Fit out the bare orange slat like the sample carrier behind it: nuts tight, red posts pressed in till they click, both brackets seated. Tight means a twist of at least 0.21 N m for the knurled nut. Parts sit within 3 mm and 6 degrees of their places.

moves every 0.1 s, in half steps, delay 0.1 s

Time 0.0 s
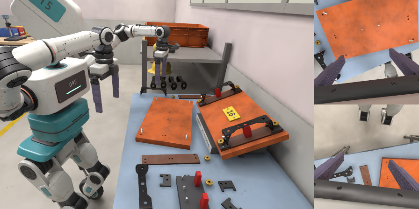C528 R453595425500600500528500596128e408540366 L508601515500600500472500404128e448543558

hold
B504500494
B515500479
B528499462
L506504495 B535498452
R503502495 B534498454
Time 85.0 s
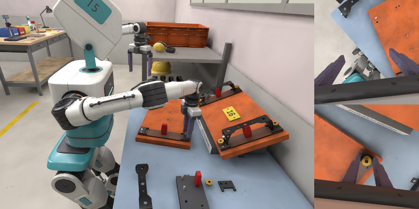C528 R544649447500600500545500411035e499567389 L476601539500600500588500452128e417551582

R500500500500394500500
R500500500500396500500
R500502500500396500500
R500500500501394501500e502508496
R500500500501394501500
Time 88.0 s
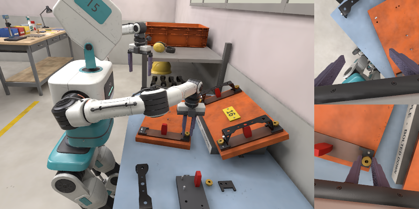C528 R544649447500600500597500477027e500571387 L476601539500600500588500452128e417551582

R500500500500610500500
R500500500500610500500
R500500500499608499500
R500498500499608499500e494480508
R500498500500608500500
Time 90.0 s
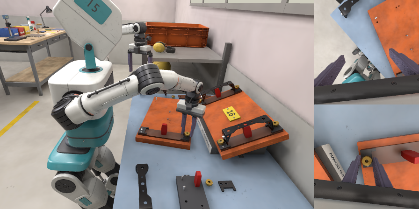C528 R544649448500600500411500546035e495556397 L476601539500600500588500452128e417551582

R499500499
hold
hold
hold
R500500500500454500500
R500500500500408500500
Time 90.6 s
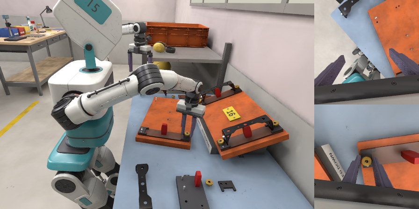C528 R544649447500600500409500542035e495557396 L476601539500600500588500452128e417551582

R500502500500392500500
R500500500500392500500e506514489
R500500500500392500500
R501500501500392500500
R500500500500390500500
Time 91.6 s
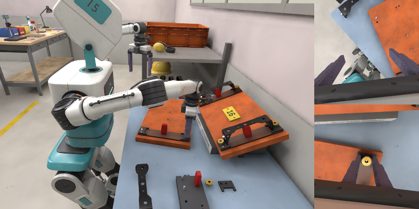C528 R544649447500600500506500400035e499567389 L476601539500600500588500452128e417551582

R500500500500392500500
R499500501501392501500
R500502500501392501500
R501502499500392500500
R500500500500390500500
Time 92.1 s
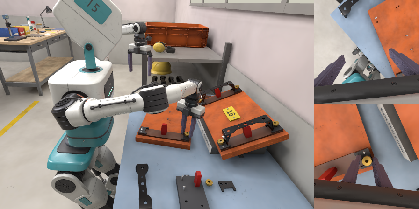C528 R544649447500600500589500453035e500571387 L476601539500600500588500452128e417551582

R499500501500390500500
R500500500500392500500e501506499
R500500500500392500500
R500500500500392500500
R500500500500392500500
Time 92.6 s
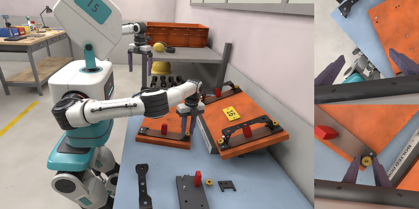C528 R544649448500600500585500553035e501574386 L476601539500600500588500452128e417551582

R500500500500392500500
R500500500499392501500
R500500500499390501500
R501500501500390500500e501504501
R500500500500392500500
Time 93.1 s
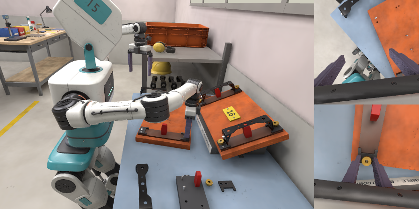C528 R544649448500600500498500600035e501577386 L476601539500600500588500452128e417551582

R499500499500400500465
R499502499500438500500
R500502500500486500500
R501502501500544500500
R501502501500588500500
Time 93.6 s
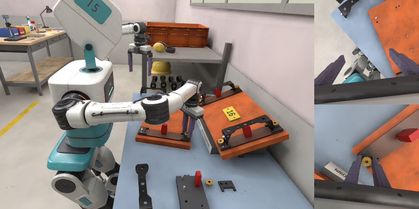C528 R544649447500600500449500586027e501578386 L476601539500600500588500452128e417551582

R501500501500606500500
R501500501500608500500e497486503
R500500500500608500500
R500500500499608499500
R501500499500610500500
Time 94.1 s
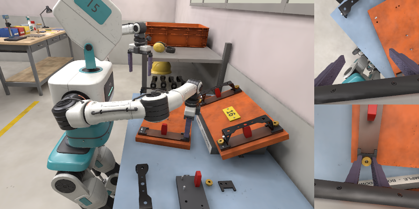C528 R544649448500600500544500590027e501575386 L476601539500600500588500452128e417551582

R501500499500610500500
R501500499500608500500e498486504
R500500500500608500500
R500500500500608500500
R500500500500608500500
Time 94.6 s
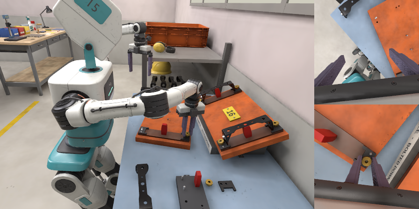C528 R544649448500600500600500508027e500572387 L476601539500600500588500452128e417551582

R499500499500608500500
R499500499500610500500e497484505
R499500499499610501500
R499500499499608501500
R499500499500608500500e495480510
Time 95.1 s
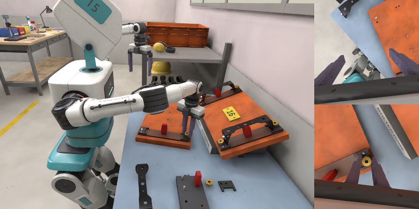C528 R544649448500600500558500418027e499569388 L476601539500600500588500452128e417551582

R499500499500608500500
R497500500500608500500
R497500500500608500500
R499500501500608500500
R499500501500608500500
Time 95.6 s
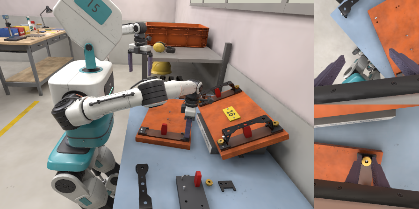C528 R544649447500600500460500409027e498564390 L476601539500600500588500452128e417551582

R499500501500608500500
R499500501500608500500
R499500501500608500500e492478518
R499500501500610500500
R499498501500610500500
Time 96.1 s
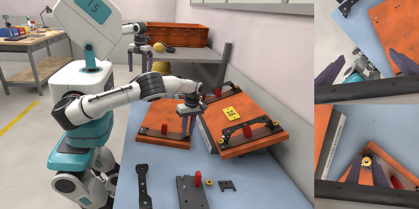C528 R544649447500600500401500488027e496559394 L476601539500600500588500452128e417551582

R499498501500600500510
R501498501500562500508
R501498501500524500500
R500500500
hold
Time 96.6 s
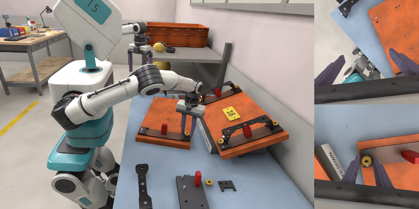C528 R544649448500600500412500547035e495556396 L476601539500600500588500452128e417551582

hold
hold
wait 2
R500500500500454500500
R500500500500408500500
R500500500500392500500
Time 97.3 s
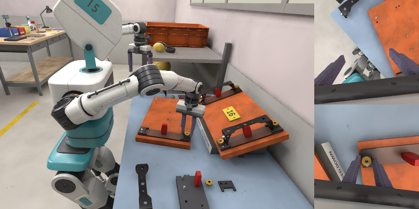C528 R544649448500600500403500524035e496558395 L476601539500600500588500452128e417551582

R501500499500390500500
R500500500500390500500
R500500500500392500500
R500500500500392500500e506514492
R500500500500392500500
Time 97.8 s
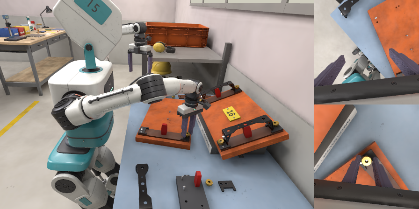C528 R544649447500600500430500428035e498563391 L476601539500600500588500452128e417551582

R500500500500392500500
R500500500500390500500
R500500500500390500500
R500500500500392500500
R500500500500392500500e503510495
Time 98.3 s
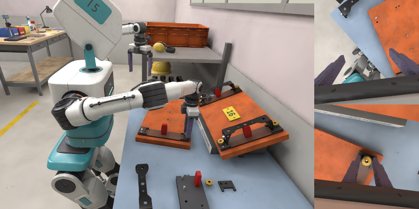C528 R544649447500600500526500404035e499568388 L476601539500600500588500452128e417551582

R500500500500392500500
R499500501500392500500
R500502500500390500500
R500500500501390501500
R500500500499392501500
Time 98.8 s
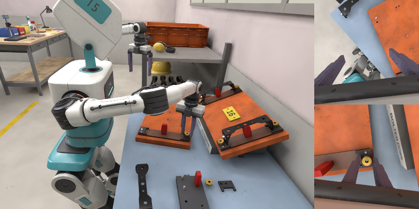C528 R544649448500600500597500474035e500572387 L476601539500600500588500452128e417551582

R501500499500392500500
R500502500500390500500e501508499
R500500500500390500500
R499498501500392500500
R500500500500392500500
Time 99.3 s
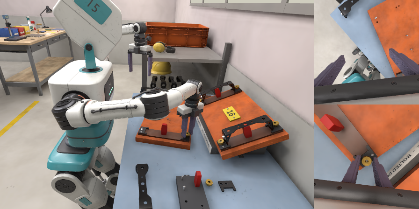C528 R544649448500600500572500570035e501575386 L476601539500600500588500452128e417551582

R500502500500392500500
R500500500499392501500
R500498500500390500500e503504503
R500500500500390500500
R500502500500400500465
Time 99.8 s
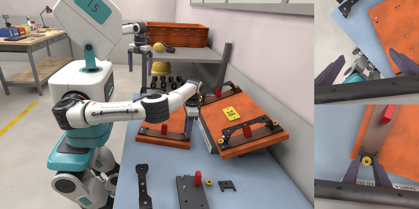C528 R544649447500600500476500597035e501577385 L476601539500600500588500452128e417551582

R500502500500438500500
R500502500500486500500
R500502500500544500500
R500500500500588500500
R500500500500606500500
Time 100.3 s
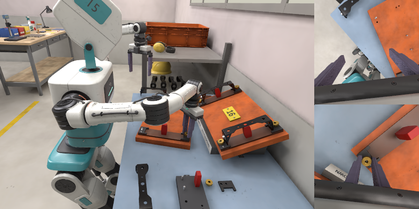C528 R544649447500600500463500593027e501578385 L476601539500600500588500452128e417551582

R500500500500608500500e498484504
R500500500500608500500
R500500500500608500500
R500500500500608500500
R500500500500610500500
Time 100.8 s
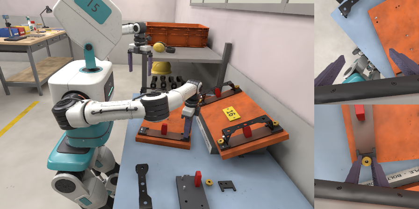C528 R544649447500600500561500580027e501575386 L476601539500600500588500452128e417551582

R500500500500610500500
R500500500500608500500
R500500500500608500500e498484507
R500500500500608500500
R500500500500608500500
